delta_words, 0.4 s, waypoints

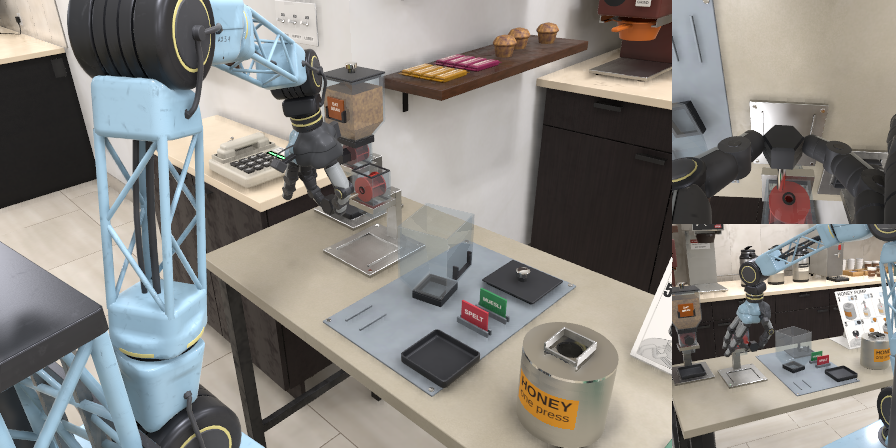R -48 522 1091, 15 98 13, -65 0 76, 34, tips 0 -30 175, 30 106 172, 0 27 177, -30 95 176. Base. Camera 697, -3 47 88, 100 6 0

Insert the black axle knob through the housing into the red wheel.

R right 1 down 4 away 18 tipaway 0 close 15t500513496i500502499m500480494r500500500 B500500500
